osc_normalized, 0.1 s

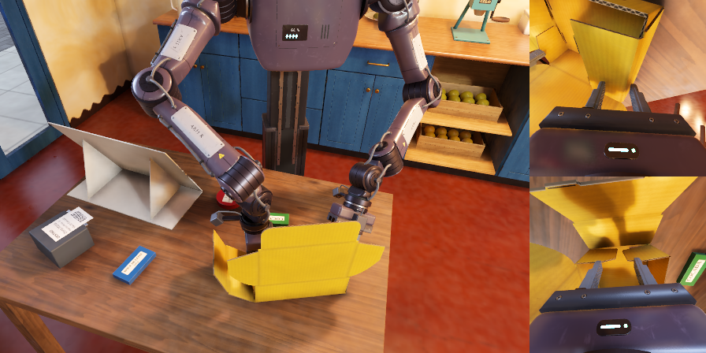R 479 -174 89, 1 0 -100, -100 1 -1, 58. L 493 44 93, 50 -37 -78, 0 91 -42, 45. Base. Camera 1071 -226 844, -77 10 -63, 12 99 1

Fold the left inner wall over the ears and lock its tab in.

[0.000, 0.000, 0.000, 0.000, 0.000, 0.000, -0.08, 0.000, 0.000, 0.000, 0.000, 0.000, 0.000, 0.19, 0.000, 0.000, 0.000]
